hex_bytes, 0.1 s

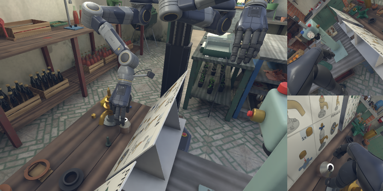R -65 463 523, 0 100 0, -24 0 -97, 67, tips 15 6 125, 24 88 126, 6 88 125, -10 40 66, -21 39 60. L 308 172 520, 0 100 0, 41 0 91, 96, tips 15 12 123, 21 -106 124, 4 -106 125, -13 -107 122, -28 -104 102. Base. Camera 546, 2 56 83, 100 -4 0

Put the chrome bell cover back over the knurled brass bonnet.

7FA80087E8008008004D1800800800800800800800800800800800800800800800800800800800800800000800800800800800800800800800800800800800800800800800800
